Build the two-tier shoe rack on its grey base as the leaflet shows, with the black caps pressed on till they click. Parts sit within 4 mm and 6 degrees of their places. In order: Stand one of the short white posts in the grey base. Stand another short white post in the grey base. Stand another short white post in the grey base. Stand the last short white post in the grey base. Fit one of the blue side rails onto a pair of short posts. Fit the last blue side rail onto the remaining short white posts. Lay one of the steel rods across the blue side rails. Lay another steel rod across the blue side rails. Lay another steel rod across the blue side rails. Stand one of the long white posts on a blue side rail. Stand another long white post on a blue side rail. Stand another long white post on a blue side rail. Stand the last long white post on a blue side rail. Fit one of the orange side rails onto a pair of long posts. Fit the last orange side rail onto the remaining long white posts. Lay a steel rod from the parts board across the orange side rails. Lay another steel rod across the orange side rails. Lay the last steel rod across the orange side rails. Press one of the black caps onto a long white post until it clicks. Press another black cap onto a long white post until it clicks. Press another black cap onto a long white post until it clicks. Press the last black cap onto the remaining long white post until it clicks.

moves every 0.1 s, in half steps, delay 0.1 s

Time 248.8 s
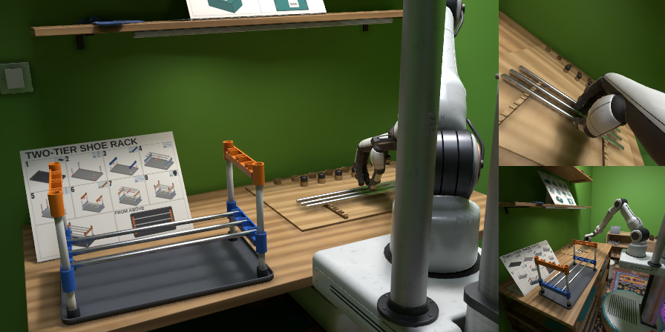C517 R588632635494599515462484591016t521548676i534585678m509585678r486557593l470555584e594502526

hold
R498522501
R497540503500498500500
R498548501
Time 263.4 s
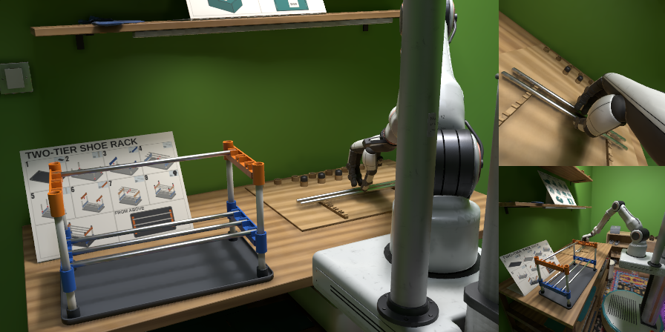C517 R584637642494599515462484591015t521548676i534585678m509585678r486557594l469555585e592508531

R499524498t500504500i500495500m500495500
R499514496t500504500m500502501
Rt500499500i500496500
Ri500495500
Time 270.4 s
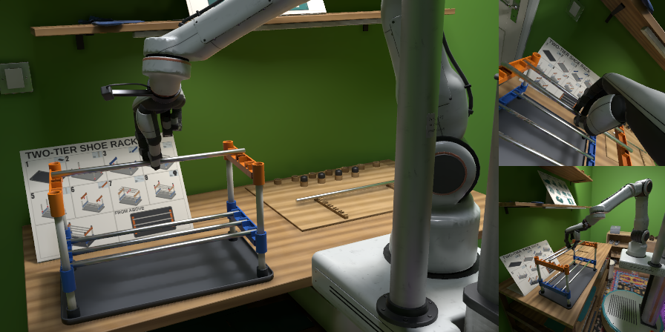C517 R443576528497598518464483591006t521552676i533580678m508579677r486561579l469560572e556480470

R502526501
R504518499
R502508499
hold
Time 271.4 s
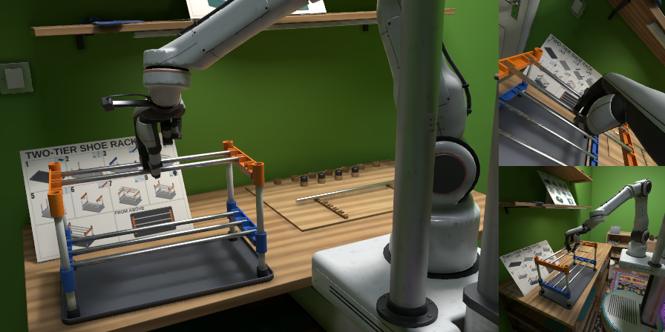C517 R443581528497598518463483591007t521551677i533580678m508580677r486561579l469560572e554480470

Rt500499500i500503500m500503500
Rt500498500i500503500m500503500
Rt500497500
Rt500498500i500503500m500502500r500499502l500499502
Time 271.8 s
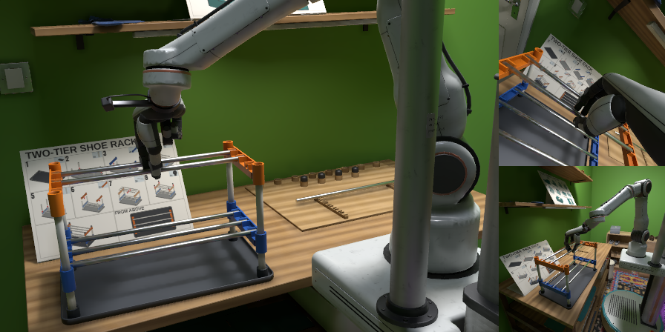C517 R443581528497598518463483591013t521549677i533583678m508583677r486561579l469560572e554480470

Rt501499500m500502500r500497509l501497507
Rr500499507l501498505
R509486505m501501501r500499504l501498507
R517462512r500500503l500500504
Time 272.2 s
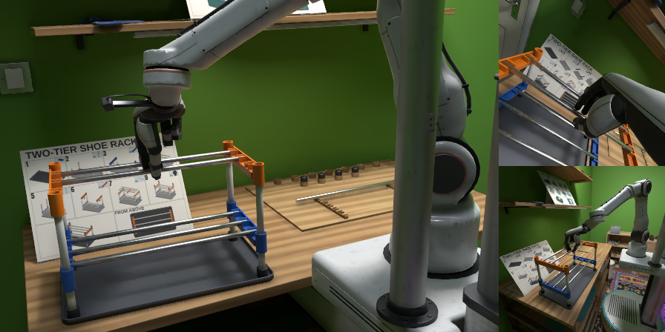C517 R443581528497598518463483591017t521547677i533586678m508585677r486558585l469557577e554480470

R537452528t500501500i501499500r500498507l501498505
R563464553l501499504
R581480569i500499500r500500503l501500502
R588486573r500500501l500500501
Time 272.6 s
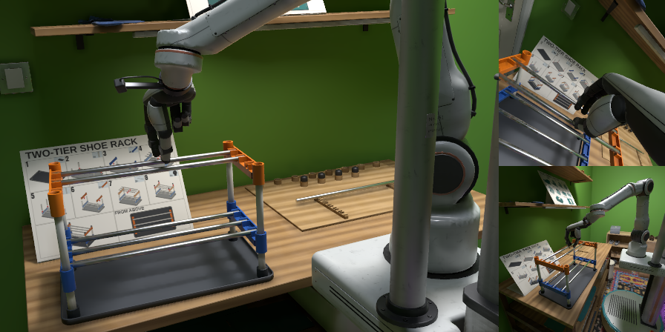C517 R450573535497598518463483591016t521548677i534585678m509586678r486557593l470555584e563478470

R588490573500500500500
R588492573
R590494574
R589496571502500501500l501500500
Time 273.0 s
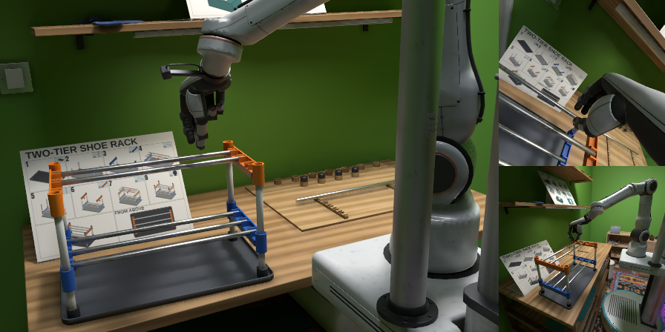C517 R469570551497599516463483591016t521548676i533585678m509586678r486557593l469555585e575477468

R588500573
R588500573
R588502573
R588506573500500500500
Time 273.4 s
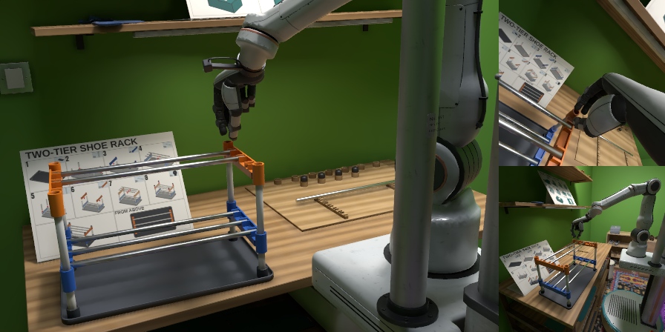C517 R487569568496599516462483591016t521548677i533585678m509586678r486557594l470555585e580477464

R587508571
R586510573
R586512573
R587516571502500501500
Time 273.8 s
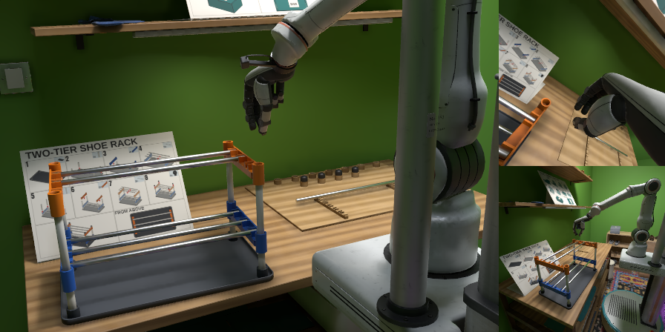C517 R506571584495599516462484591016t521548677i533585678m509586678r486557594l470555585e580477465

R587520571
R583520570
R581524569
R584530568500498500500
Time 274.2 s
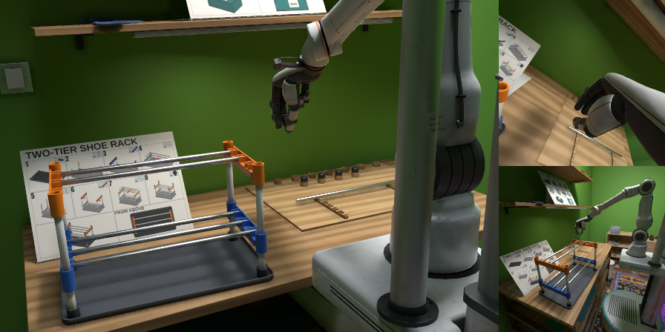C517 R524574600495599516462483591016t521548677i533585678m509586678r486557594l470555585e577477472

R584536568
R581540569
R579544568
R578548566
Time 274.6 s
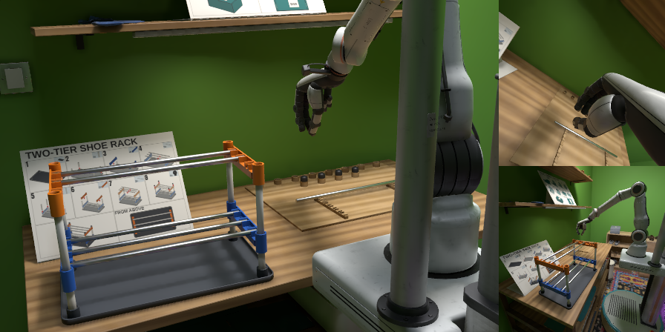C517 R542581615494599515462484591016t521548677i533585678m509586678r486557594l470555585e577479485

R579552564
R577550563
R578550566504500501500
R576550565
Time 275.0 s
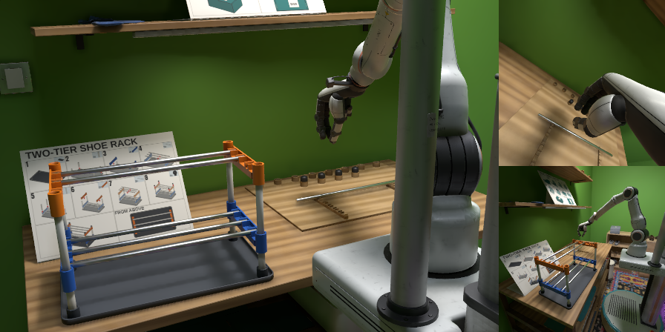C517 R559592630495599514462485591016t521548677i533585678m509586678r486557594l470555585e580484502

R572554560
R566560556
R554568548
R541578538
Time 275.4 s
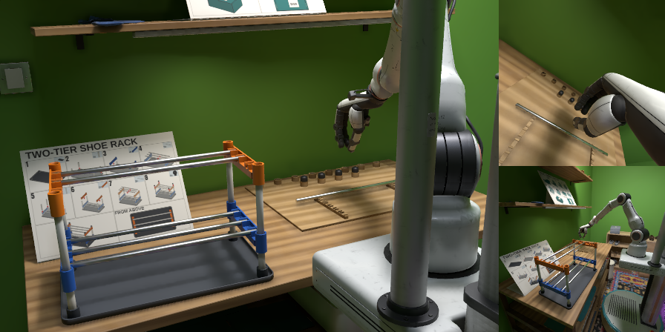C517 R575604644494599515462484591016t521548677i533585678m509586678r486557594l470555585e586494517

R525582522
R513586512
R503580505
R496570499
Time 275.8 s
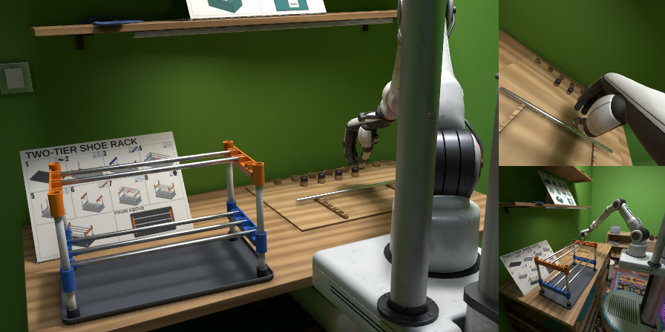C517 R582621650494599515462484591016t521548677i533585678m509586678r486557594l470555585e590504529

R495548496
R495524496
R497506497500498500500
R497500497
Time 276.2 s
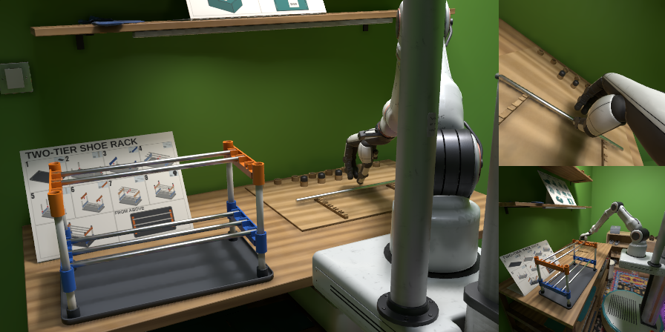C517 R582632650494599515462483591016t521548677i533585678m509586678r486557594l470555585e591509533

hold
hold
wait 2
R497500497
R495500494
